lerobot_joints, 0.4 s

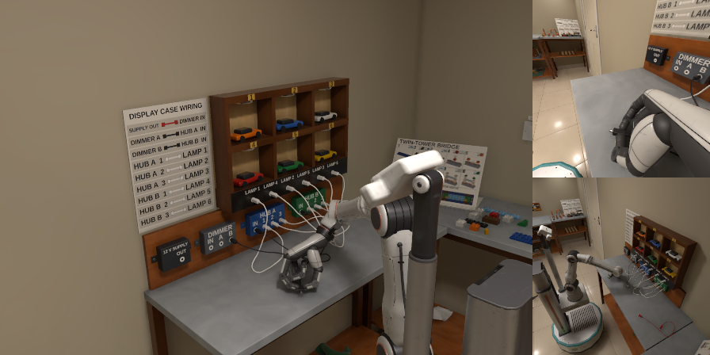R joints 30 9 107 12 101 -108, 468 -36 14, -36 36 -86, 71 70 0, 0, tips 25 53 154, 26 82 156, 9 61 93, -14 58 83, -31 58 75. Torso joints 290. Base. Camera -479 896 835, 73 -62 -31, -66 -75 -4
{"j1.pos": 29.5, "j2.pos": 8.7, "j3.pos": 107.3, "j4.pos": 12.4, "j5.pos": 101.5, "j6.pos": -107.8, "grip.pos": 0, "thumb_x.pos": 24.7, "thumb_y.pos": 52.5, "thumb_z.pos": 153.8, "index_x.pos": 25.8, "index_y.pos": 81.9, "index_z.pos": 156.0, "middle_x.pos": 9.2, "middle_y.pos": 61.2, "middle_z.pos": 92.6, "ring_x.pos": -14.2, "ring_y.pos": 57.8, "ring_z.pos": 82.7, "little_x.pos": -30.5, "little_y.pos": 58.1, "little_z.pos": 74.7, "t1.pos": 289.9, "forward.pos": 0.0, "left.pos": 0.0, "turn_left.pos": 0.0}

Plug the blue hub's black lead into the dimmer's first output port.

{"j1.pos": 32.7, "j2.pos": -5.2, "j3.pos": 109.8, "j4.pos": 17.5, "j5.pos": 96.0, "j6.pos": -84.8, "grip.pos": 0, "thumb_x.pos": 26.2, "thumb_y.pos": 60.6, "thumb_z.pos": 150.3, "index_x.pos": 27.2, "index_y.pos": 73.3, "index_z.pos": 152.6, "middle_x.pos": 9.2, "middle_y.pos": 63.7, "middle_z.pos": 89.5, "ring_x.pos": -14.3, "ring_y.pos": 60.4, "ring_z.pos": 79.8, "little_x.pos": -30.3, "little_y.pos": 58.8, "little_z.pos": 72.6, "t1.pos": 289.8, "forward.pos": 0.0, "left.pos": 0.0, "turn_left.pos": 0.0}
